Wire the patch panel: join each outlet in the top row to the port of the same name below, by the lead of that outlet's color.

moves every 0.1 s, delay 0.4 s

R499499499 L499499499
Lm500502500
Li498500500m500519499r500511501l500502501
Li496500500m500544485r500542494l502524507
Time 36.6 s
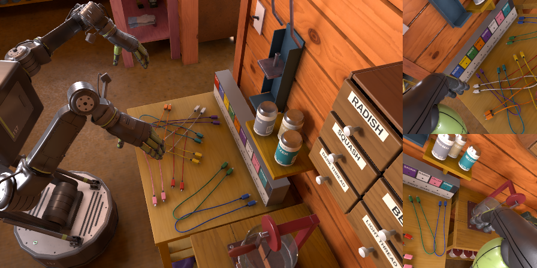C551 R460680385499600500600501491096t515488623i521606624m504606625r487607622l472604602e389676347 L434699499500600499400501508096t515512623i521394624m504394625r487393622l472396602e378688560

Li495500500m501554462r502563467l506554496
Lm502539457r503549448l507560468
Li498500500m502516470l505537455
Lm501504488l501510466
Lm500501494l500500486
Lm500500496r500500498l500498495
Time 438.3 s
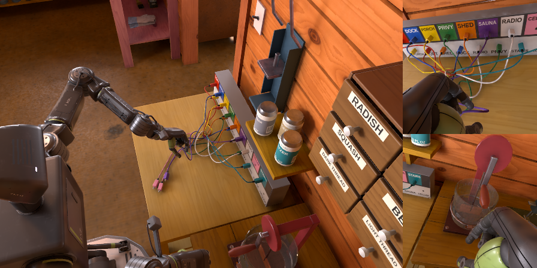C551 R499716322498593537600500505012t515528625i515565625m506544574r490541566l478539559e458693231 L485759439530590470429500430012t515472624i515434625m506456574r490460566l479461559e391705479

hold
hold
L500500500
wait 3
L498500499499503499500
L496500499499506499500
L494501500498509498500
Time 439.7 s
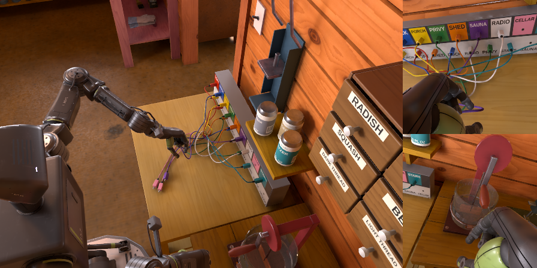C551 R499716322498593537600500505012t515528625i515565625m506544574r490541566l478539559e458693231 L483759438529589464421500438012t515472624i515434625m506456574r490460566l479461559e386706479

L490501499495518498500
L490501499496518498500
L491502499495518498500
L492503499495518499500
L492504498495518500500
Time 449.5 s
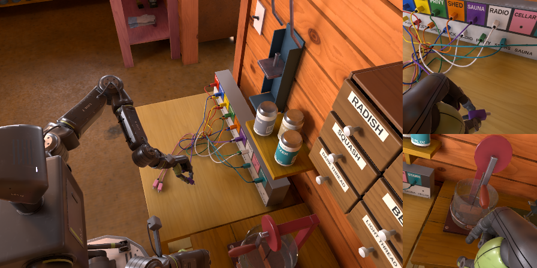C551 R499716322498593537600500505012t515528625i515565625m506544574r490541566l478539559e458693231 L494766412544582462448488415002t516465624i516441625m507455563r490457556l478458551e418708471

L530500497496482501500e526503474
L529500499497482500500
L528499501497481500500
L527499503497481500500
L526500505497482500500
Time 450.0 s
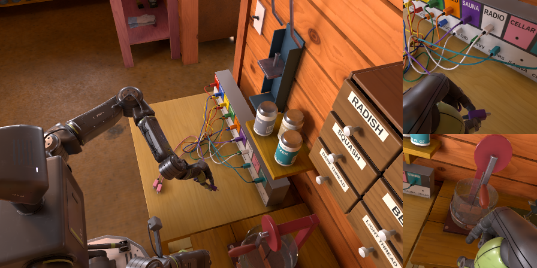C551 R499716322498593537600500505012t515528625i515565625m506544574r490541566l478539559e458694231 L515765404550581468475478406002t516465624i516441625m507455563r490457556l478458551e438708456

L525501505497482499500
L525500505497481499500
L524499506497481499500
L522500506498484499500e513501470
L518500506498487499500
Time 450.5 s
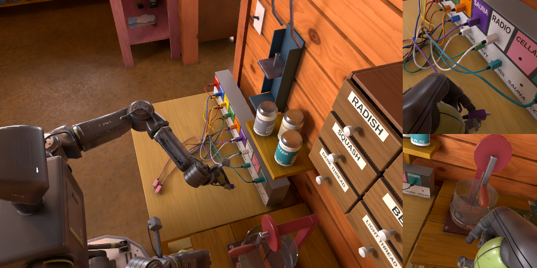C551 R499716322498593537600500505012t515528625i515565625m506544574r490541566l478539559e458694231 L531766406558579482509472404002t516465624i516441625m507455563r490457556l478458551e449711442

L514498505499489498500
L510499504499492499500
L507499503499494499500
L504499502500496499500
L502499501500498500500
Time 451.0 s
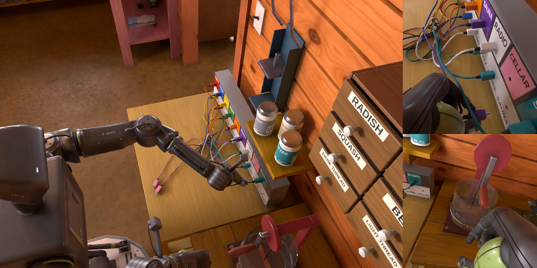C551 R499716322498593537600500505012t515528625i515565625m506544574r490541566l478539559e458693231 L543766410562578497536468413002t516465624i516441626m507455563r490457556l478458551e457713427

L500499500
hold
hold
L503498502500502498500
L506497503501503498500
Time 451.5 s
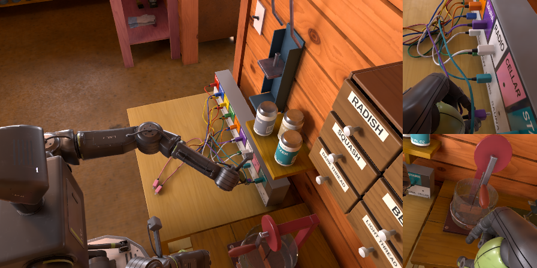C551 R499716322498593537600500505012t515528625i515565625m506544574r490541566l478539559e458693231 L546766411563578502543467416002t516465624i516441626m507455563r490457556l478458551e459714420

L505498503501502499500
L505499501
L504499500
L503499500
L503499501
L503499501
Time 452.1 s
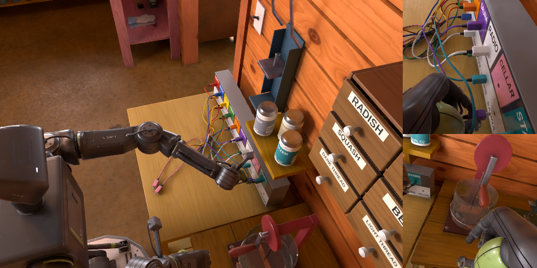C551 R499716322498593537600500505012t515528625i515565625m506544574r490541566l478539559e458693231 L548766412565576500540466415002t516465624i516441626m507455563r490457556l478458551e459714420

L504499500
L504499500
hold
hold
L505499499500498500500t505470486i507532484
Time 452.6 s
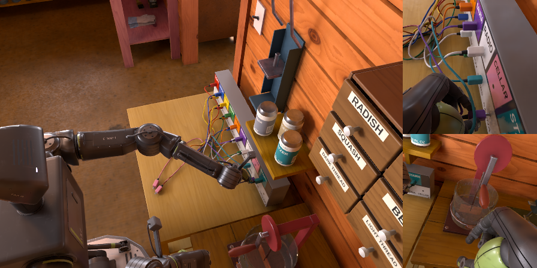C551 R499716322498593537600500505012t515528625i515565625m506544574r490541566l478539559e458693231 L550766413565576500540466415002t515465624i516441626m507455563r490457556l478458551e459714418

L508499499500497501500t505468485i507533483
L508499498
L508500498
L508500499
L508500498
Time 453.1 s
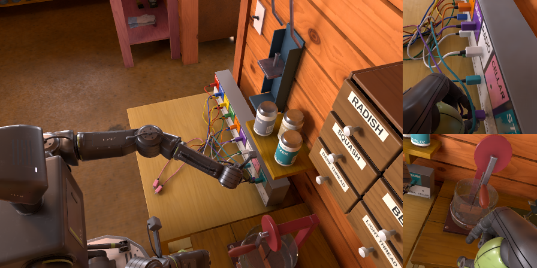C551 R499716322498593537600500505012t515528625i515565625m506544574r490541566l478539559e458693231 L551766413565576501541466415002t513464624i516441626m507455563r490457556l478458551e460714416

L508500498
Lt510470486i507535482
hold
L505501497500500500500
hold
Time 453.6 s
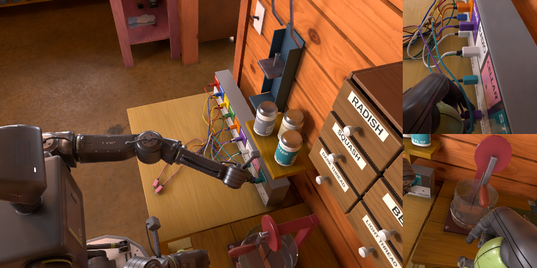C551 R498716322498593537600500505012t515528625i515565625m506544574r490541566l478539559e458693231 L552765413564577502543467416000t509462623i515440626m507455563r490457556l478458551e461715410

hold
L505501497
L506500497
L508500497
L508500497
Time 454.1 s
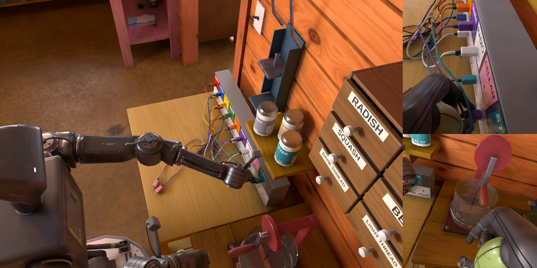C551 R498716322498593537600500505012t515528625i515565625m506544574r490541566l478539559e458693231 L553765413564577502543467416000t508461623i516439626m507455563r490457556l478458551e461715408

hold
hold
hold
L503500499
L500499501t510482493i505527489m500500502r500501502l500501501
